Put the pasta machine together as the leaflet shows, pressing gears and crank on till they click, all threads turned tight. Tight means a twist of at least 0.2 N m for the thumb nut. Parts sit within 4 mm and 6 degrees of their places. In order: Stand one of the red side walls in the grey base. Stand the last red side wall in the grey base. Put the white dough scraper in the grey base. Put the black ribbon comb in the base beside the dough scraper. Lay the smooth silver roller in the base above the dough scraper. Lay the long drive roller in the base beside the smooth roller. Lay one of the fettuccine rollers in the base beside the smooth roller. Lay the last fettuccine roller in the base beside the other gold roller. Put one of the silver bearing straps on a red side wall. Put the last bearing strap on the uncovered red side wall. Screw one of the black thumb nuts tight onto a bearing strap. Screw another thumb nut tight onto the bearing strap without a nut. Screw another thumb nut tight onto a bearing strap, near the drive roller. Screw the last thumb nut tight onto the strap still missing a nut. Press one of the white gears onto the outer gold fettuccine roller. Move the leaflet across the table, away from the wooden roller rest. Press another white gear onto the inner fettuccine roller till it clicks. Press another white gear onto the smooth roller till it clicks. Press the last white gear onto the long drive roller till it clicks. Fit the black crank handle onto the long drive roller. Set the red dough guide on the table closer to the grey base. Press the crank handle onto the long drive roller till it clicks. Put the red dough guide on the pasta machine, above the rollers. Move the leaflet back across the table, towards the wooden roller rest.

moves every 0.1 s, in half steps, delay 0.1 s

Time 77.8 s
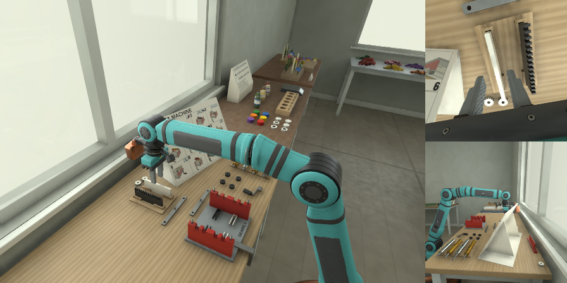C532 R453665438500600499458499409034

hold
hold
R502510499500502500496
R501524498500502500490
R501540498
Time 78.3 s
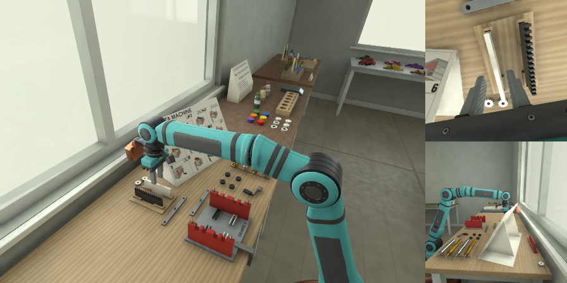C532 R453666438500600500458499409030

R501546498502500499496
R501542498
R501532498
R500518500
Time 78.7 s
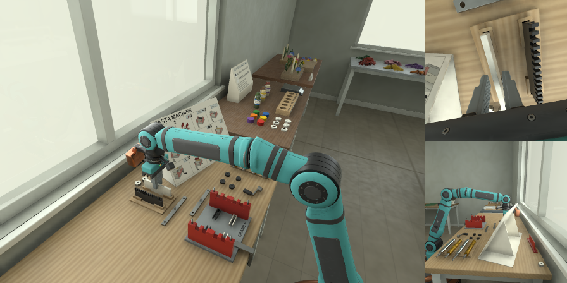C532 R453674438500600500457500410020

R502506501
hold
R502496499500500500480
hold
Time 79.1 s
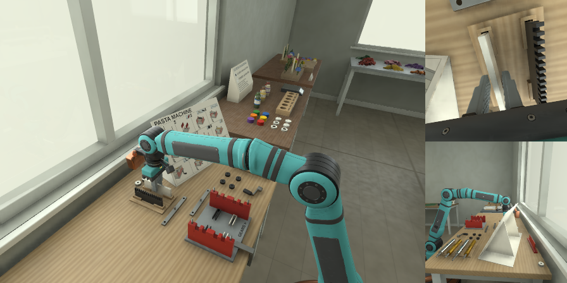C532 R453676438500600501457501410020

hold
hold
hold
hold
hold
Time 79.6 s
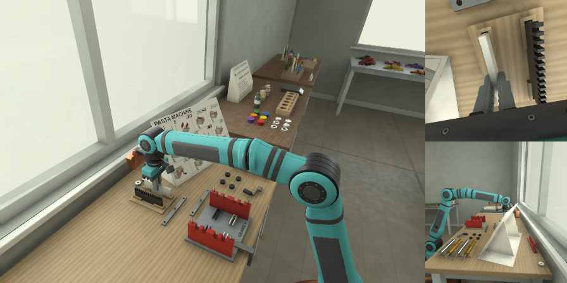C532 R453676438500600500457501410007

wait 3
R502476499
R502450499
R502412499
R501386498
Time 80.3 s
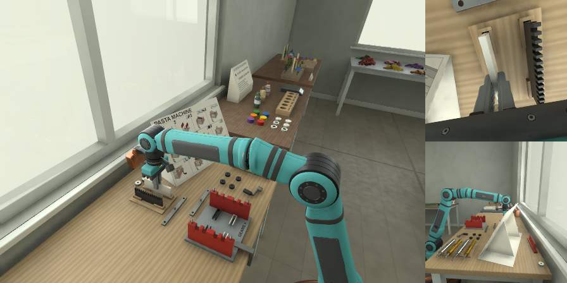C532 R453673438500600500457501410007

R500370500
R501364498
R502364499
R503368497
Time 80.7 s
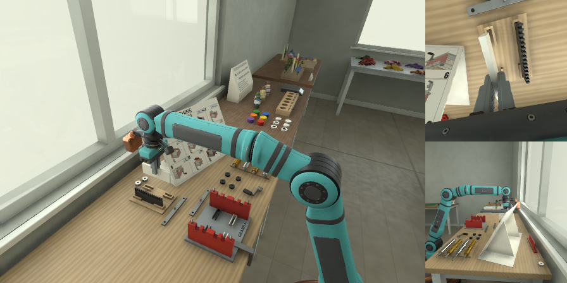C532 R453652438500600501457501410007

R510384495500504500500
R520406487500512500500
R543440473500526500500
R564468458500540500500
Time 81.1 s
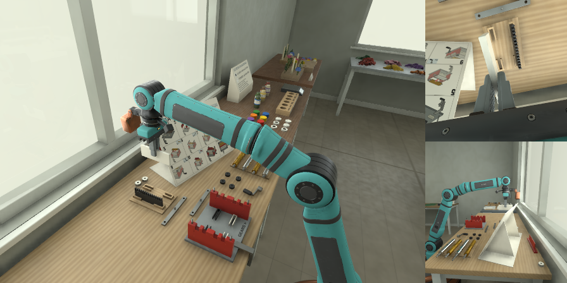C532 R454632437500600501455501411007

R587488444499554502500
R602494433499564502500
R612496428500568500500
R615496427500570500500
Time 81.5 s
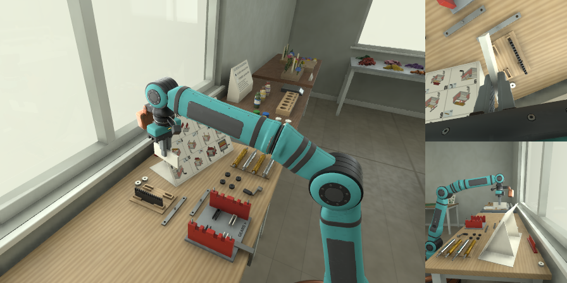C532 R467628428500600500431500428007

R615498427500570500500
R615498427500572500500
R615498427498572499500
R613496426498572499500
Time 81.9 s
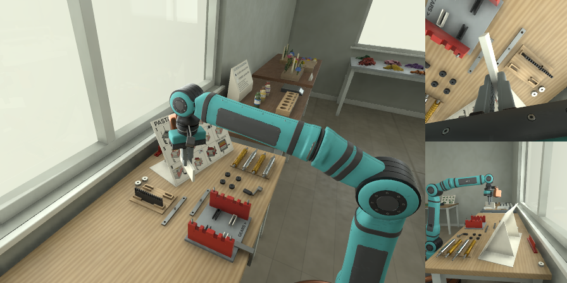C532 R488628416499600500407500464007

R613496426500570500500
R613496426501570498500
R607498431501566498500
R597500438498562499500
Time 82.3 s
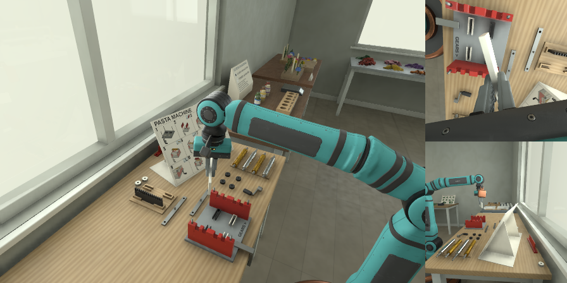C532 R507628403499600500400499507007

R576514451498548499500
R556534464498534499500
R531570480501520498500
R515600490
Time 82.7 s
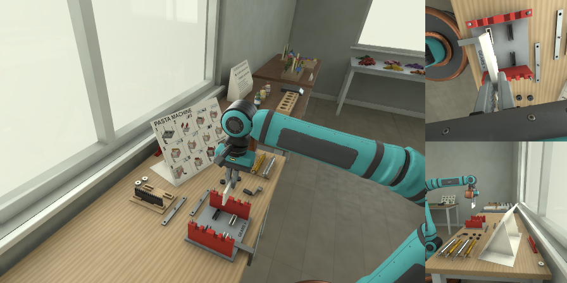C532 R522630394500600500408500539007

R507620498
R504626499
R502622501
R502614499
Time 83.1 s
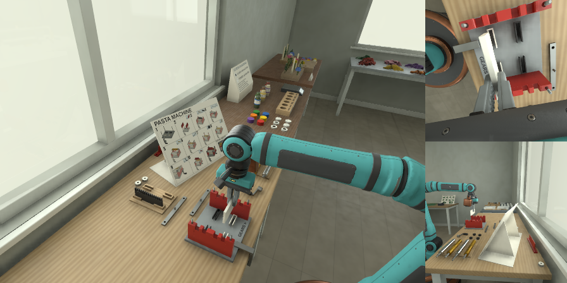C532 R524650393500600500410500543007

R502590499
R502564499
R502534501
hold
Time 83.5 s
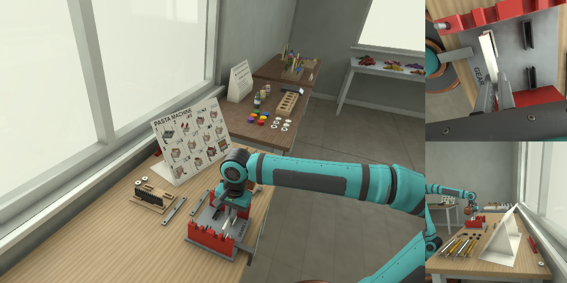C532 R524668393500600500409500542007

hold
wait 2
R501500498499500502500
R502502501
R502506501
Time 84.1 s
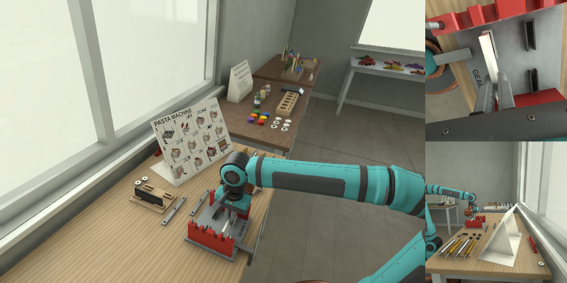C532 R524670393500600500409500542007

R502506501
R502506501
hold
R499500502
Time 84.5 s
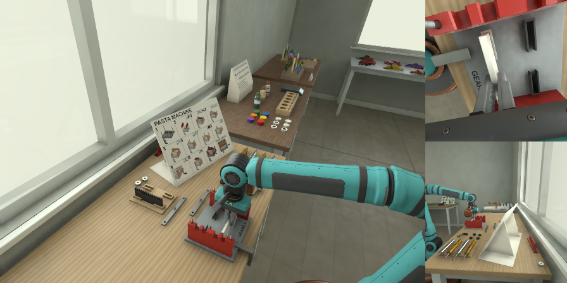C532 R524672393500600500409500542007

R498500499
R499500498
R502500494
R505500495
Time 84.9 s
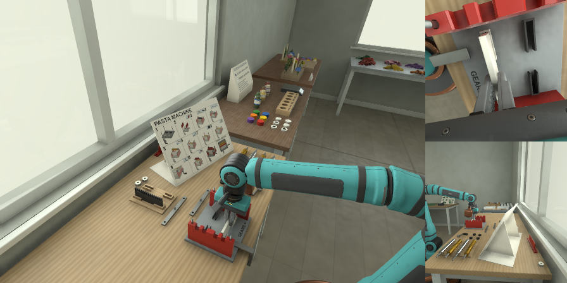C532 R524672393500600500409500542007

R507502498
R506502500
R501502502
R499502502
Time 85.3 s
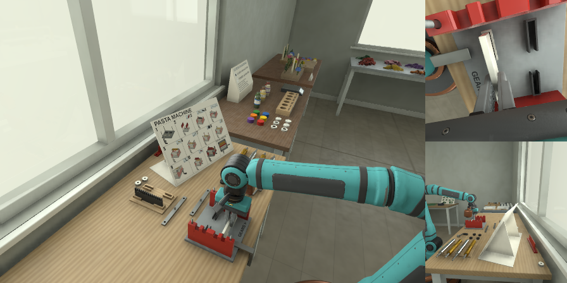C532 R524672393499600500409499542007

R498506499
R501508498
R501510496
R502510499
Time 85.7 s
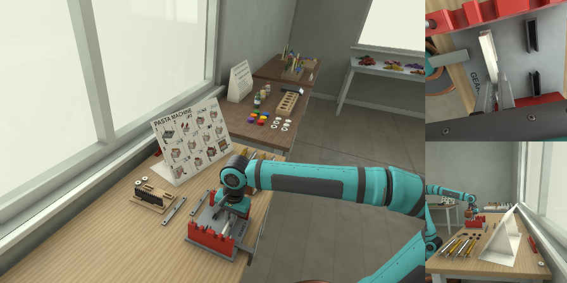C532 R524673393500600500409500542007

R502510499
hold
hold
hold
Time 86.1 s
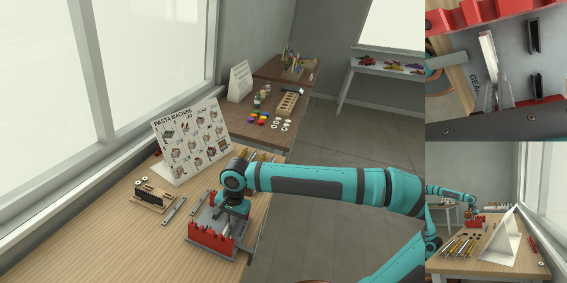C532 R524675393499600500409500542007

R501500498500500500513
hold
hold
R502498501
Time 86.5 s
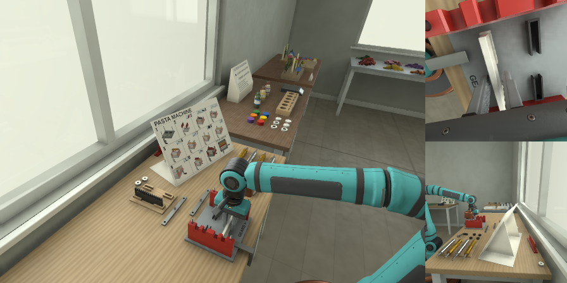C532 R524676393500600500409500542020

R502488501
R502468501
R498452499500498500500
R493446502500494500500
R470454512500480500503
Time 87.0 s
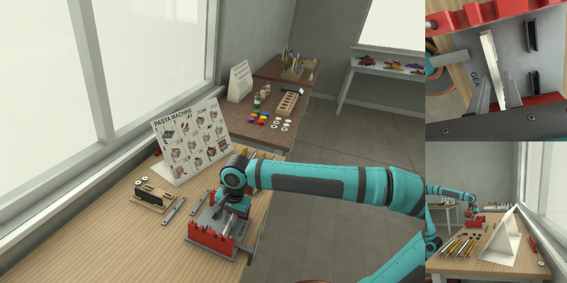C532 R524671393500600500409500542020

R436464527500462500500
R403474541500444500503
R384484548500432500500
R377492550500428500500
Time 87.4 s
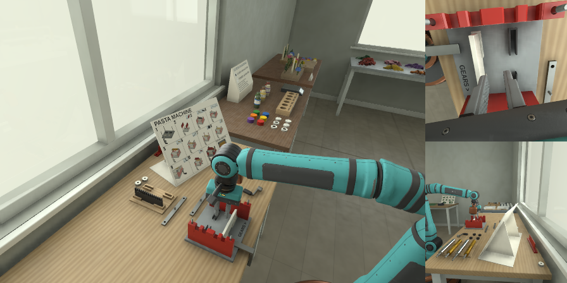C532 R514665397500600500403500524024

R377496550500426500500
R375498552499426502504
R375498552499426502500
R375498552501428502500
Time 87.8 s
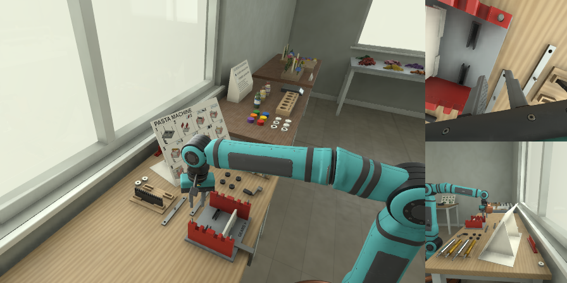C532 R492664406501600499402501479028

R377498552501428502500
R377498550501426502504
R377498552499426502500
R382498549500430500500
